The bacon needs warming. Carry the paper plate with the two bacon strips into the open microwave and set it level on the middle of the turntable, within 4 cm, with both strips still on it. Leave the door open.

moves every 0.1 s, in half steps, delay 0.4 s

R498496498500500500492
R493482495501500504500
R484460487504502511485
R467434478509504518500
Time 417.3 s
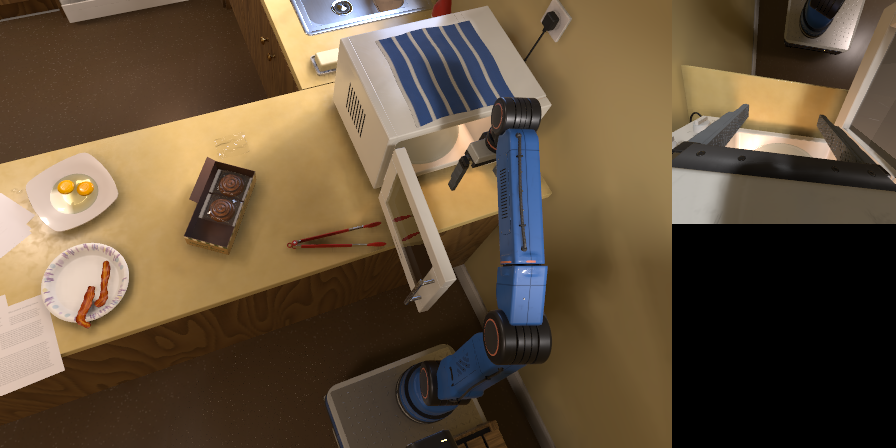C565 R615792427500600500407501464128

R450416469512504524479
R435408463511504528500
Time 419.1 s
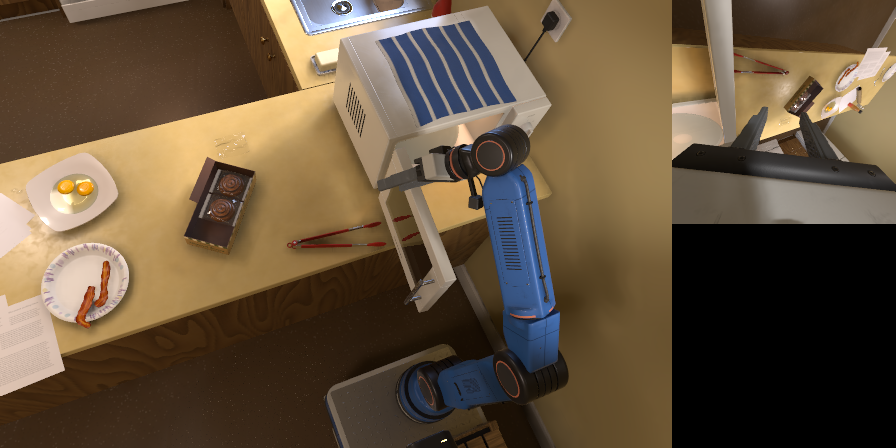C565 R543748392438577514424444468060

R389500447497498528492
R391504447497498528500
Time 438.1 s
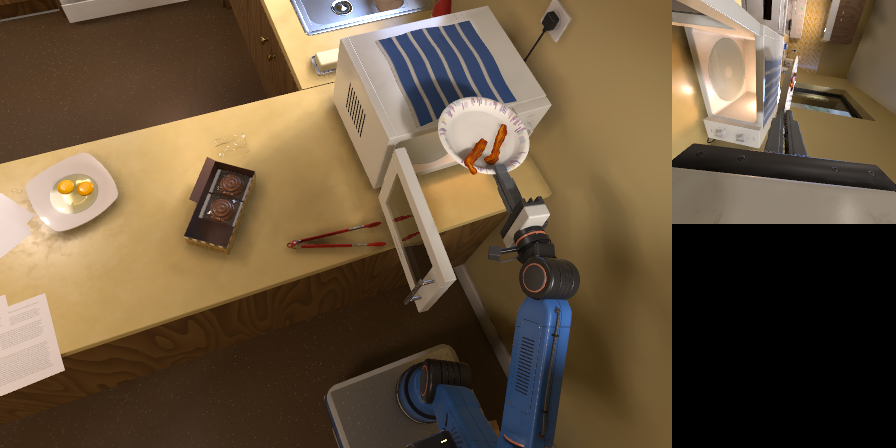C565 R616743404489514598499401514004

R506614501
R499614506498498500500
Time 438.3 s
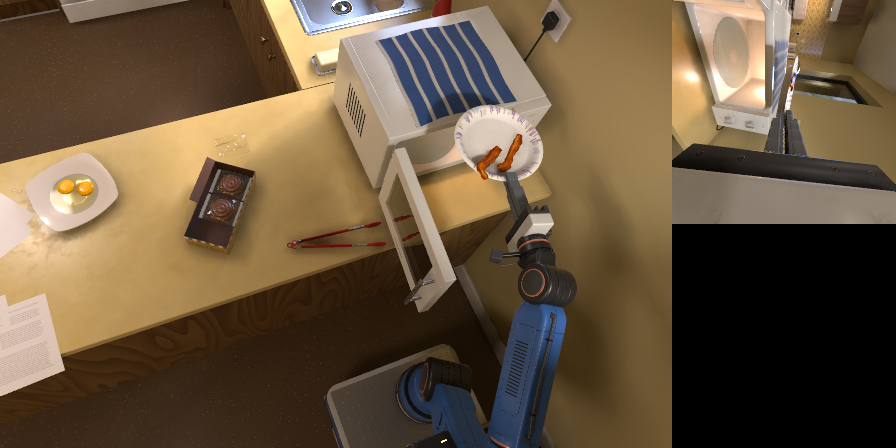C565 R621751404495513599500401513004

R494608511498496500500
R491590515498494500500
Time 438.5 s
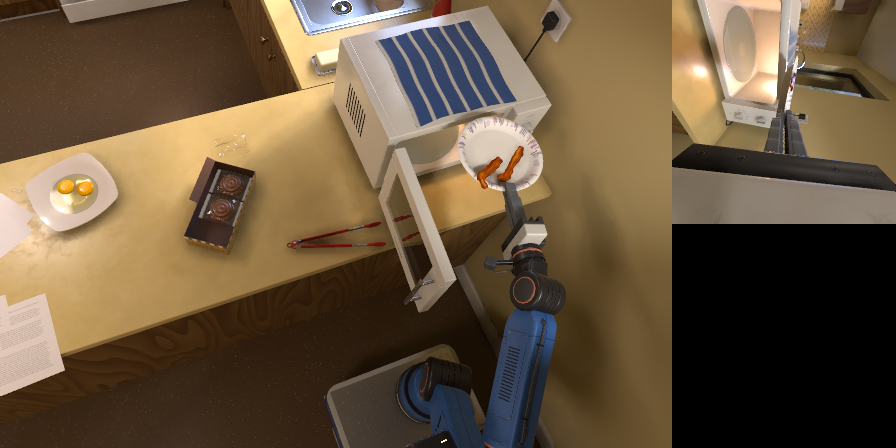C565 R623763404497513599500401513004

R489568516500492500500
R489544514500494500500
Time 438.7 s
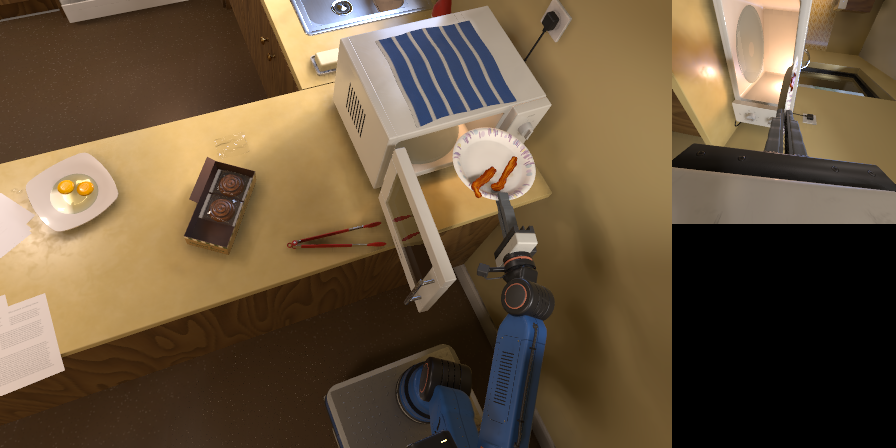C565 R622776404497513599500401513004

R492524511
R497508504498498500500
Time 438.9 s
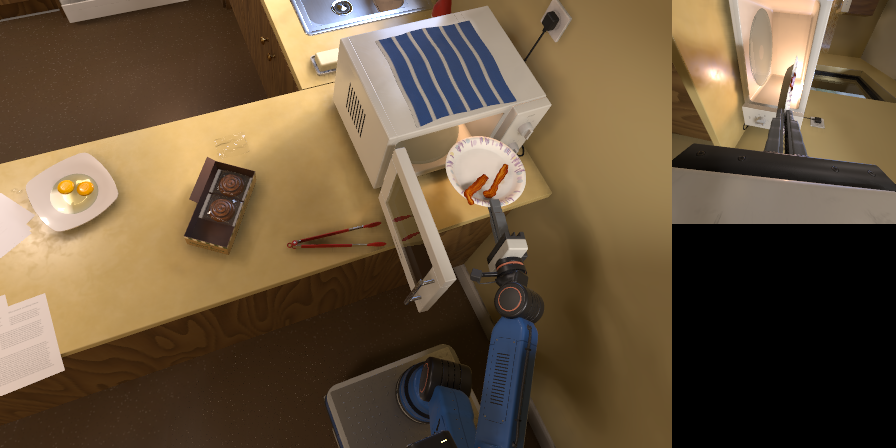C565 R622786406495513599499401513004

R500500500
hold
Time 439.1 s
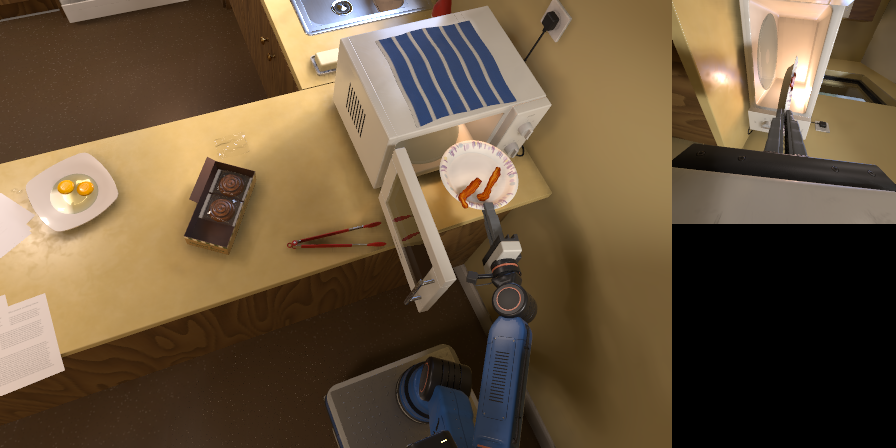C565 R620792408493513599499401513004

hold
hold
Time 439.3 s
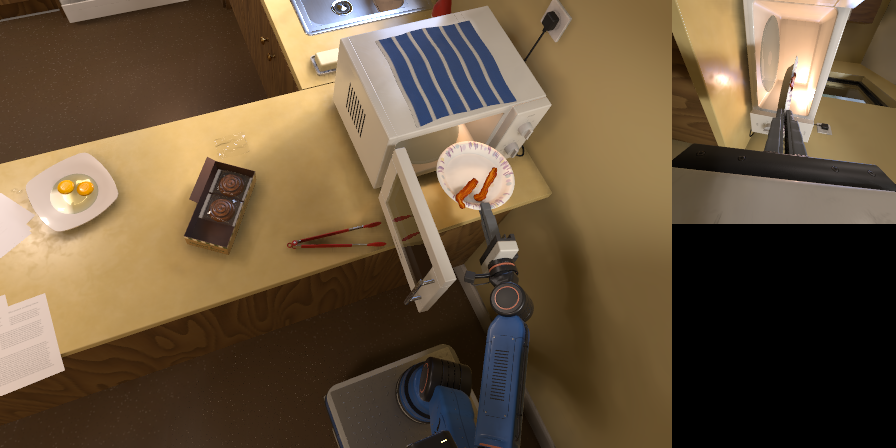C565 R620793409492514599499401514004

hold
R498498498
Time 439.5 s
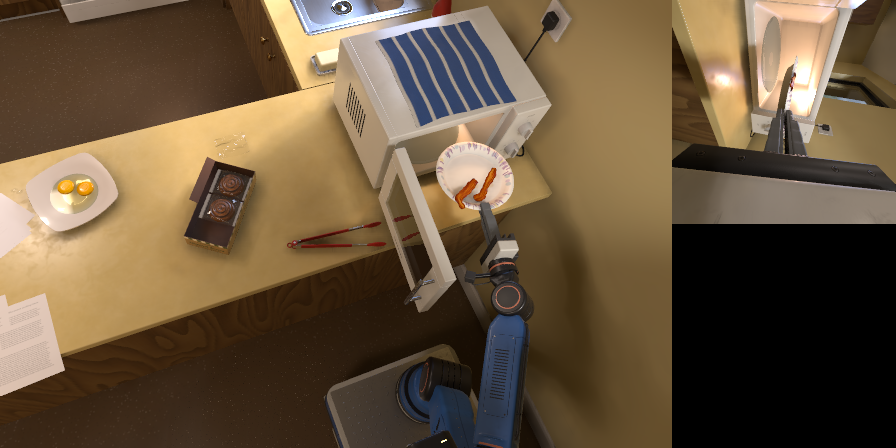C565 R620793409492514599499401514004

R498500500
hold
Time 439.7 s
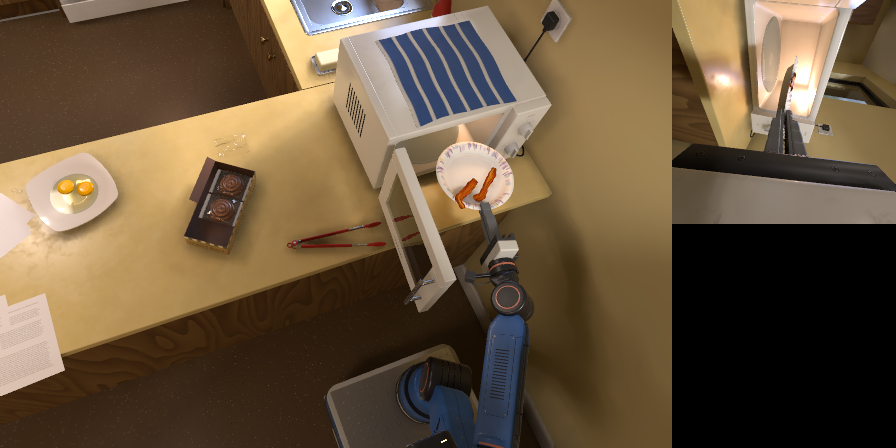C565 R620793409492514599499401514004

hold
R498498500
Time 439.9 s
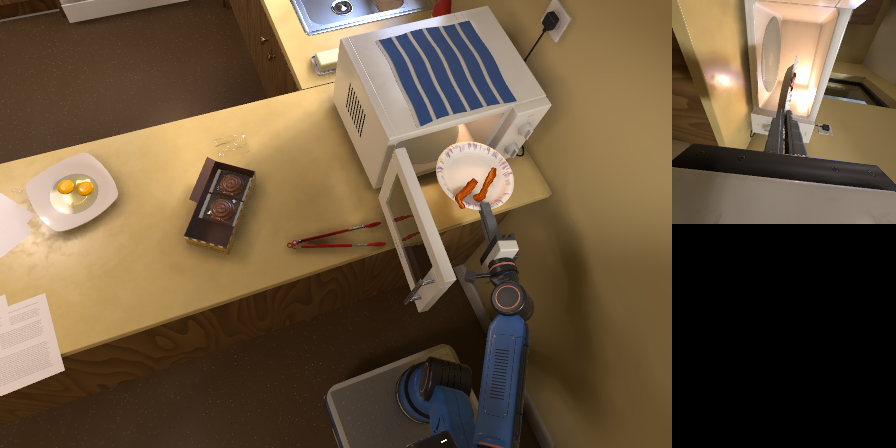C565 R620793409492514599499401514004

R492510509502498500500
R484524522502494500500
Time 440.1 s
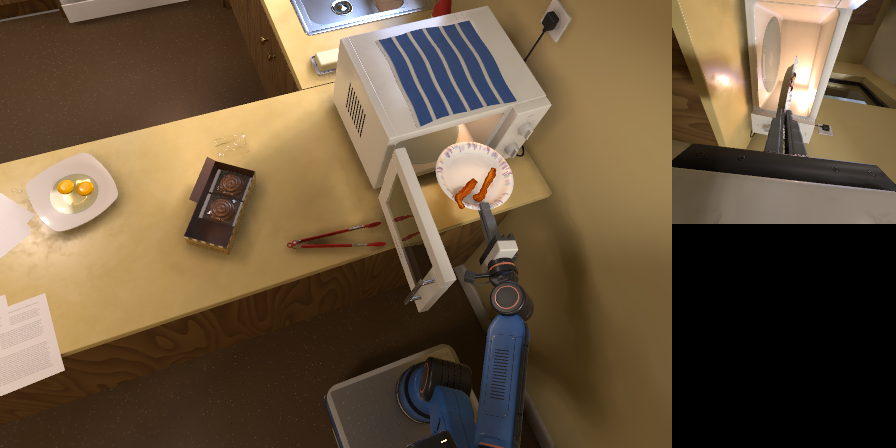C565 R620793409492514599499401514004

R475532538500490500500
R465534553500486500500
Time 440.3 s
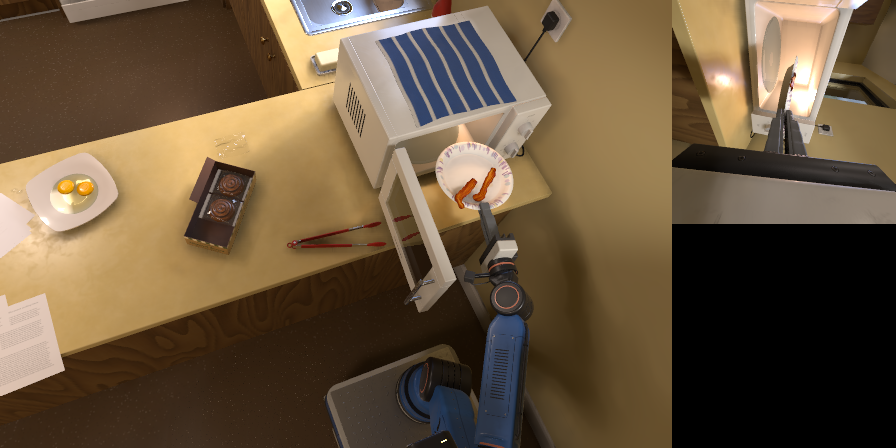C565 R620793409492514599499401514004

R456534568500486500500
R450528579502486500500
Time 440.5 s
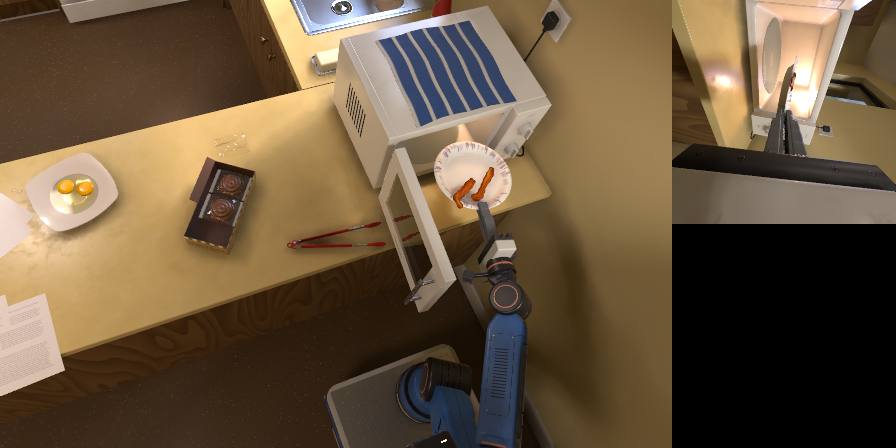C565 R618797412489514598498401514004

R451520585502486500500
R455514588502486500500
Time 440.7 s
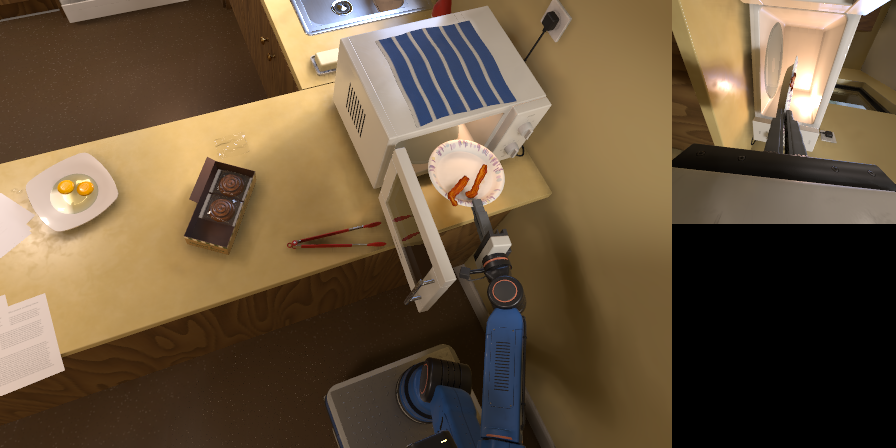C565 R614801419485514598498401514004

R460510591500484500500
R464510591500482500500
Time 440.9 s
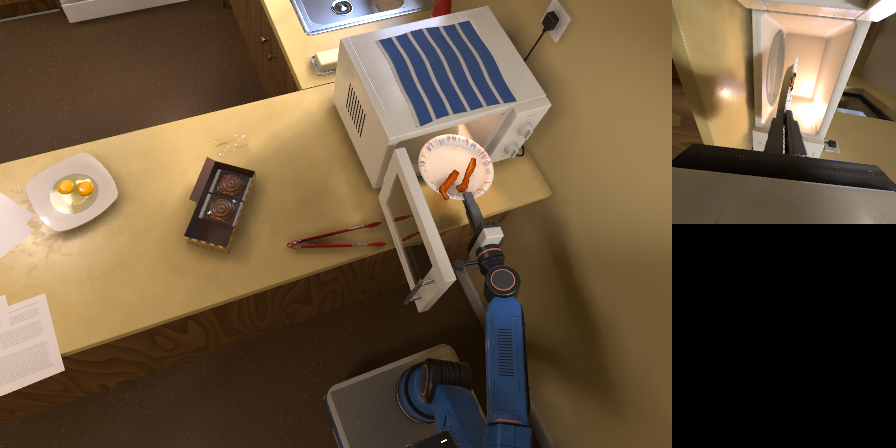C565 R610804425481514597497401514004

R470508592502482500500
R472506591502484500500
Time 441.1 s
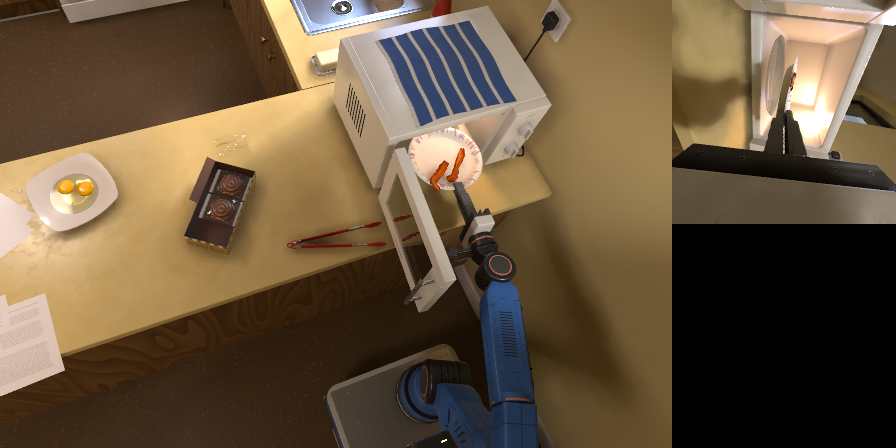C565 R604806437475514596496401514004

R476506579502488502500
R479504563502492502500
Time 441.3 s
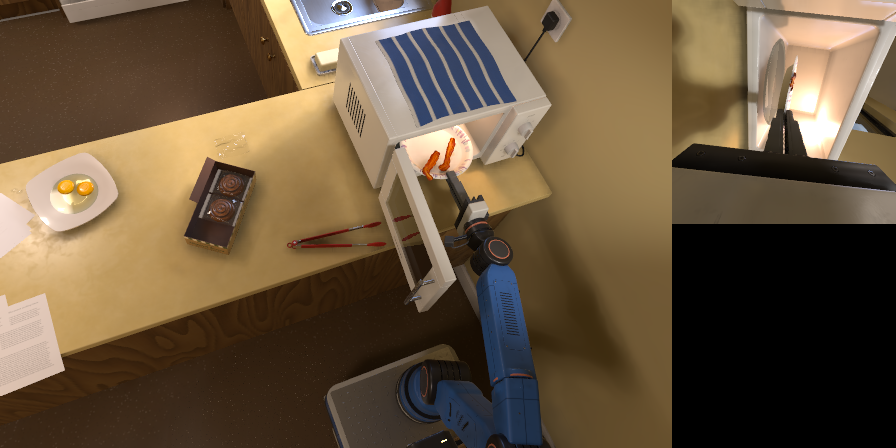C565 R601808448469515594495401514004

R485502542502496500500
R489500527
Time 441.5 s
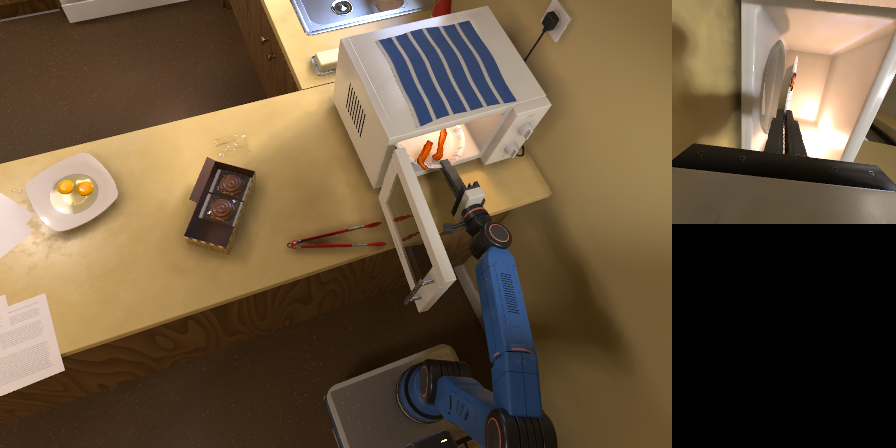C565 R599809455465515592494401514004

R492498513
R495496505
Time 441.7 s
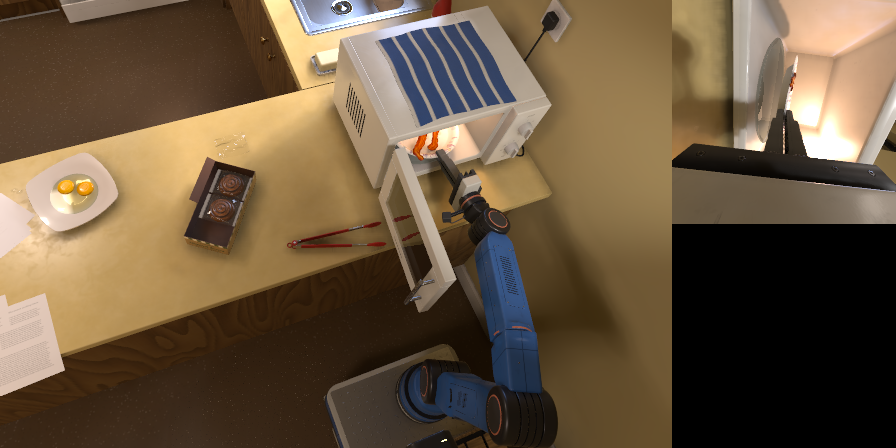C565 R597810462462514591495401513004

hold
hold
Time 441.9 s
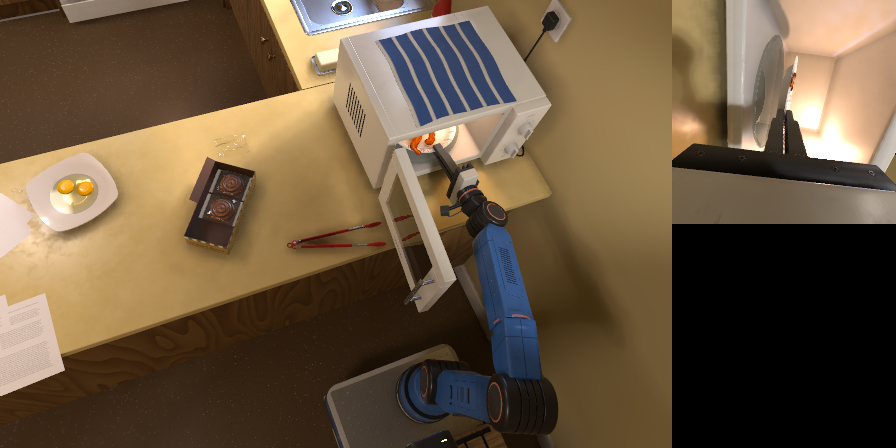C565 R596810466462514591495401513004

hold
hold
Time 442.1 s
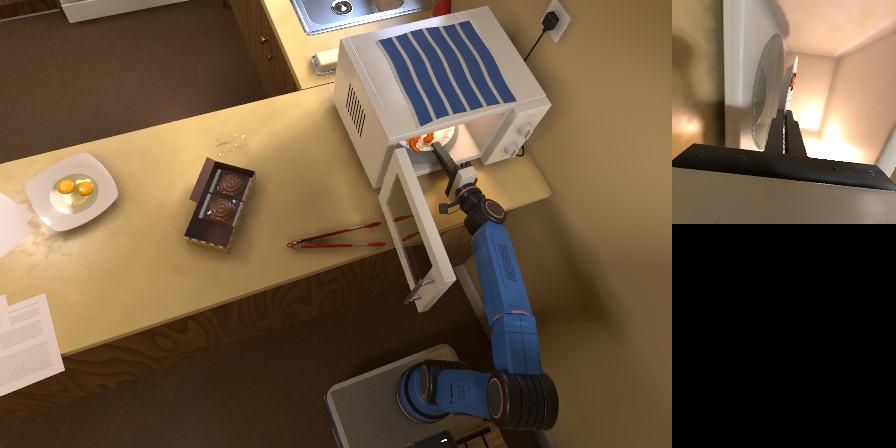C565 R595810467461514591495401513004

hold
hold
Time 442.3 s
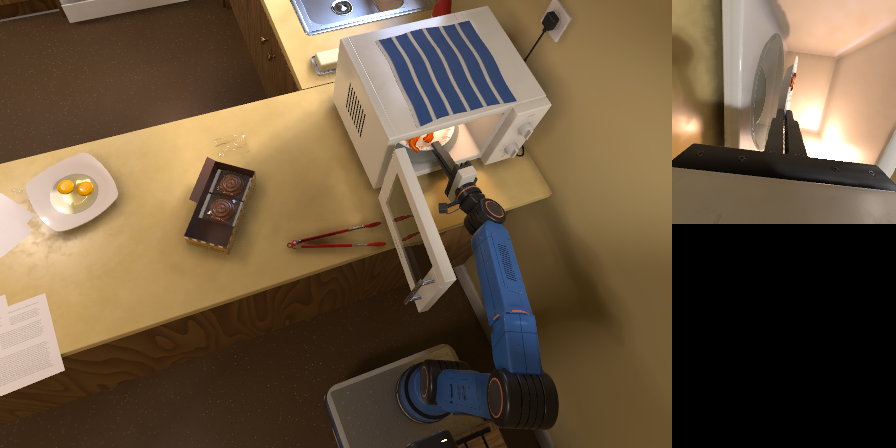C565 R595810467461514591495401513004

R498494498
hold
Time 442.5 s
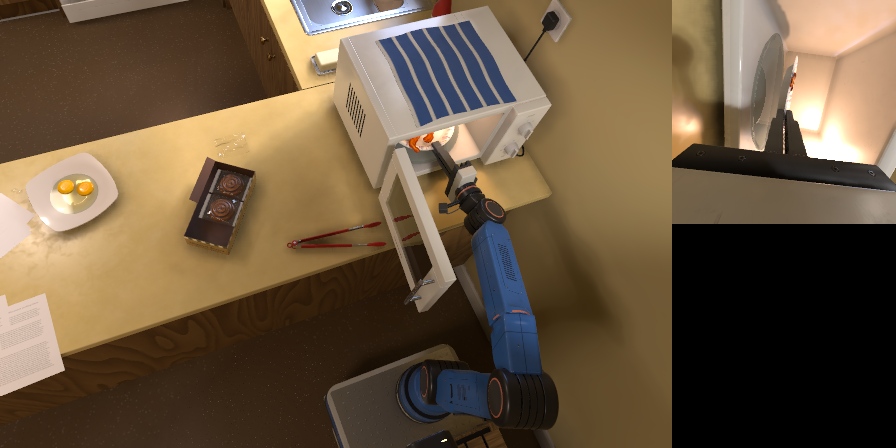C565 R595810467462514591495401513004

hold
hold
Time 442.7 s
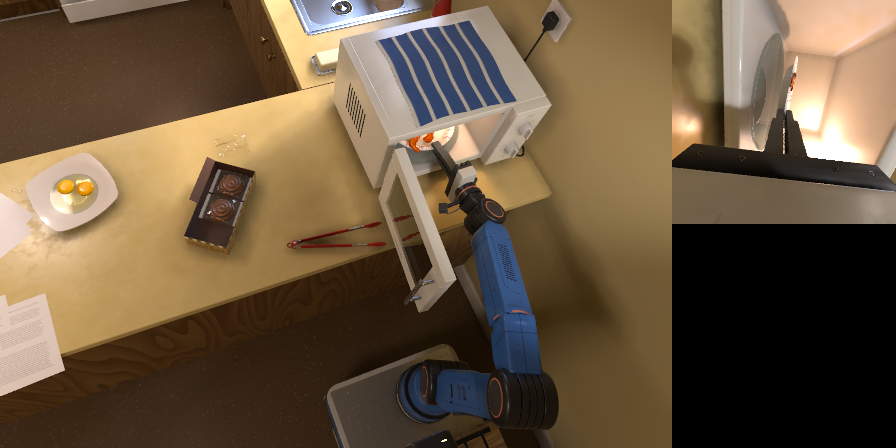C565 R595810467462514591495401513004

R495504507
R491512519502500500500
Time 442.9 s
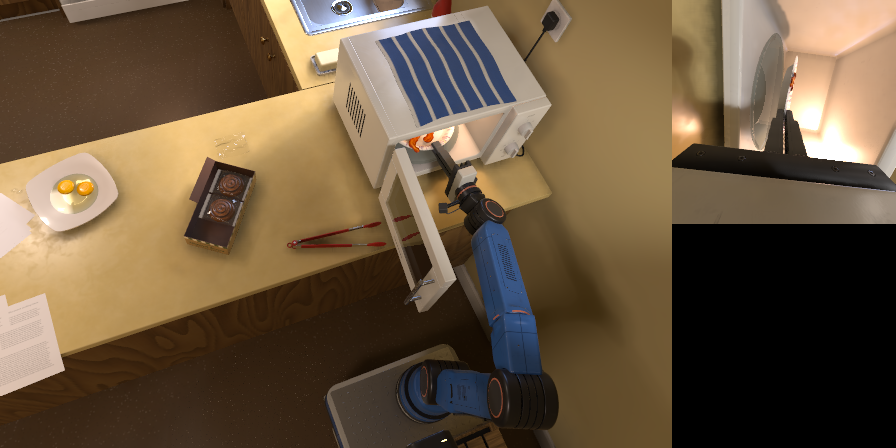C565 R595810467462514591495401513004

R490518525
R490520521504500503500
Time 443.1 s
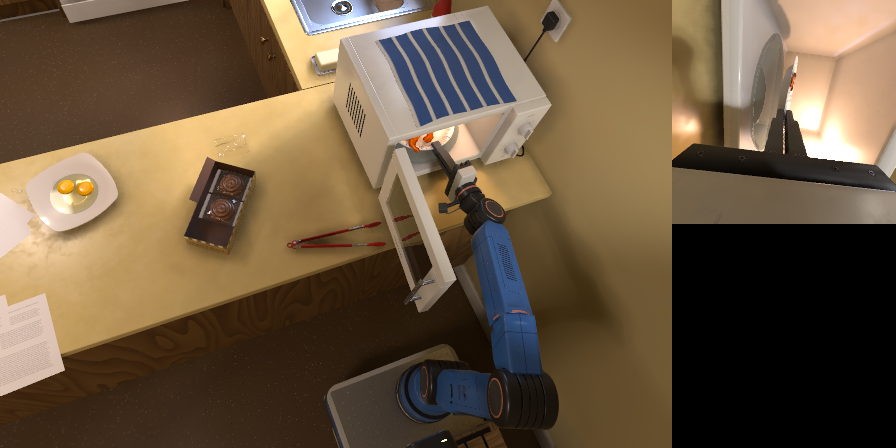C565 R595810467462514591495401513004

R494520513
R495520507
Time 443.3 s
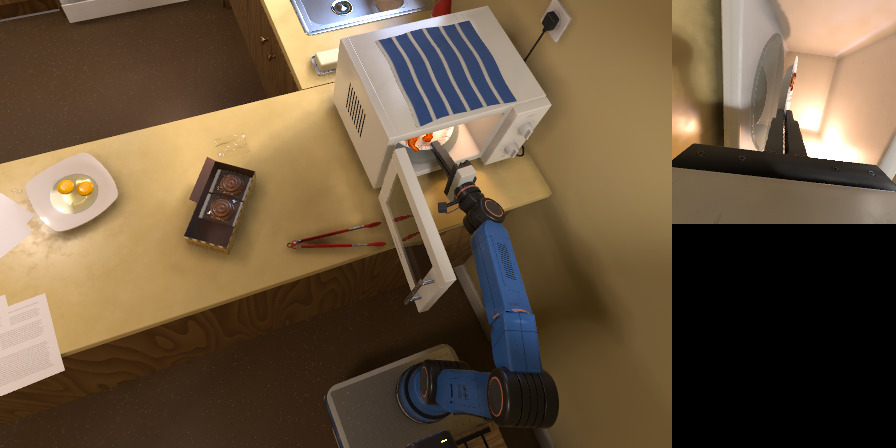C565 R594812470462514591495401513004

R498512502
R498506500500500500510
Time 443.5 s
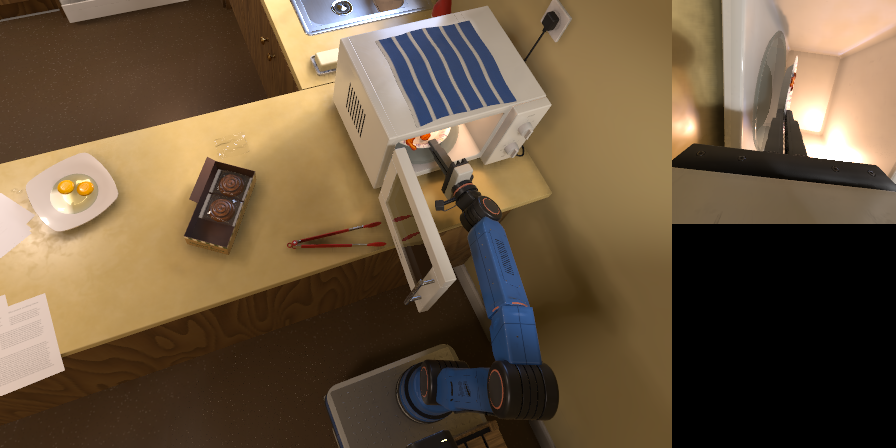C565 R593815472461512591496401512004

hold
R498498498
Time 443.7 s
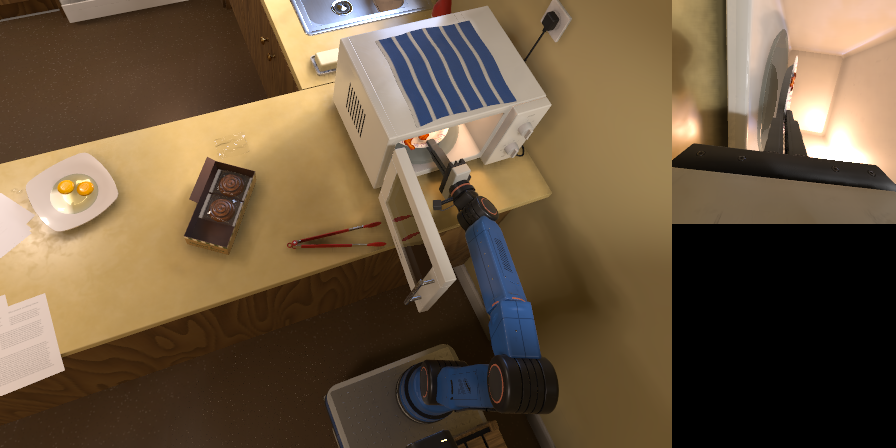C565 R593817473461512591496401511004

hold
hold
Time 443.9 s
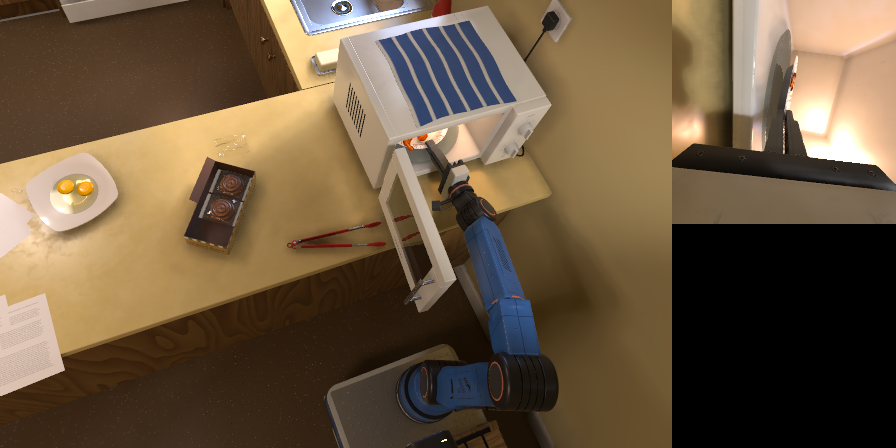C565 R593818473461512591496401511004

hold
R504496489
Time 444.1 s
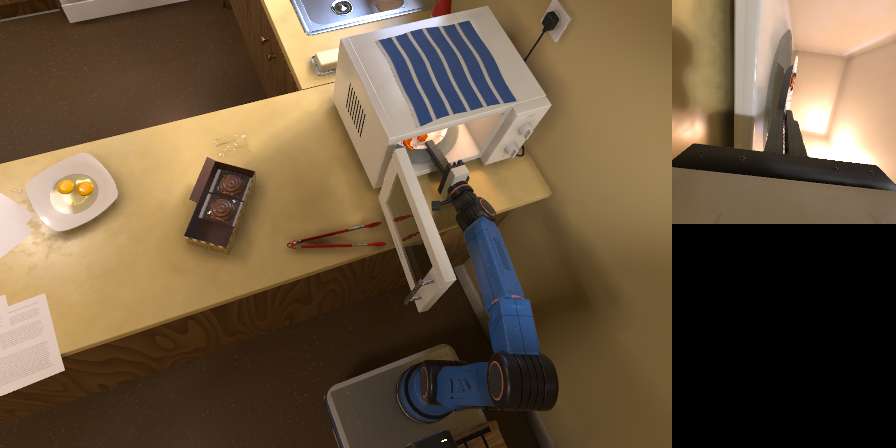C565 R593818473461512591496401511014

R508494479
R512492467
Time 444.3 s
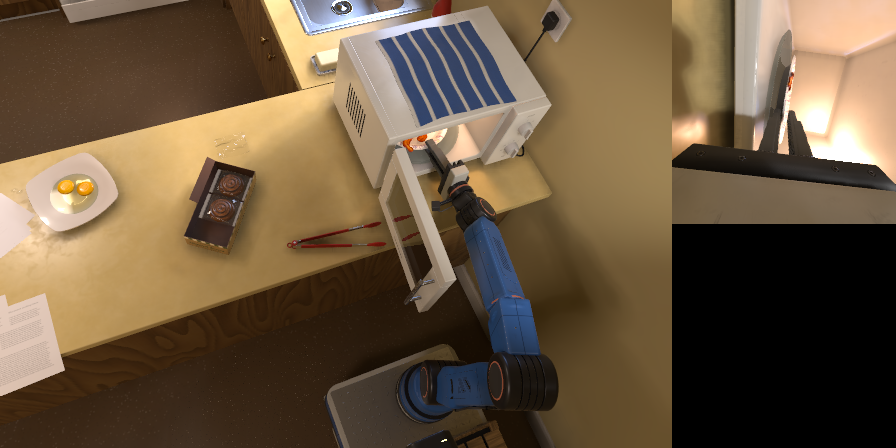C565 R593818473461512591496401511014

R515492458500500498506
R524486445
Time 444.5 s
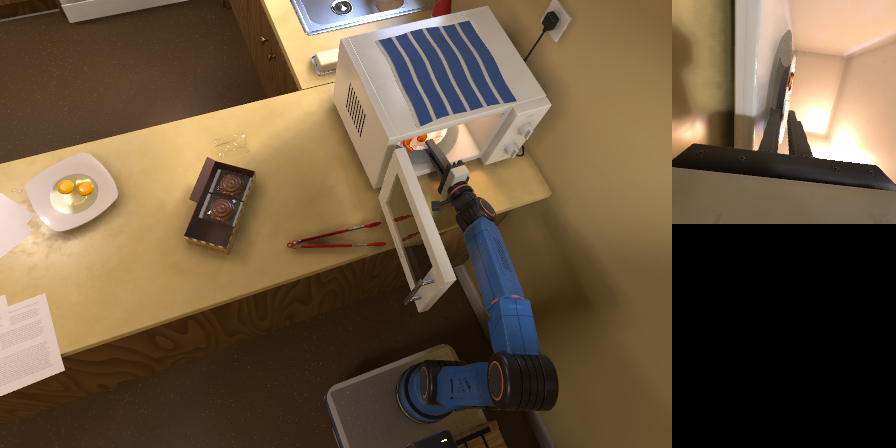C565 R593818472461512591496401511014

R527476436500500500526
R531466426
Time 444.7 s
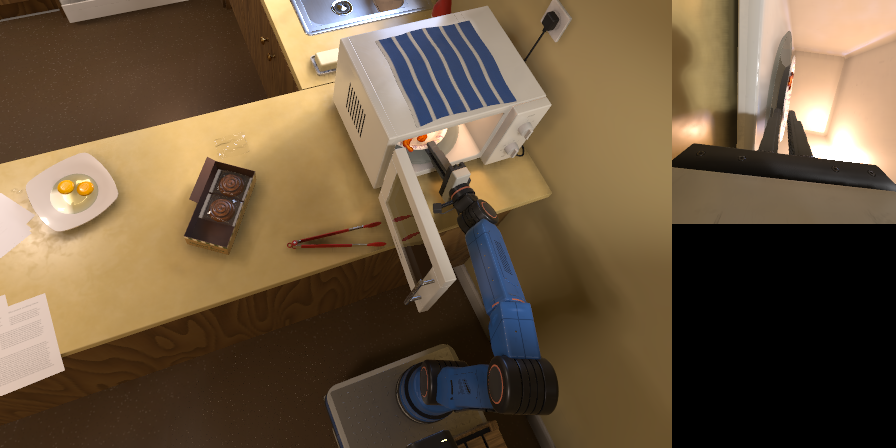C565 R595818468461512591496401511014

R534464419500500500518
R536458417
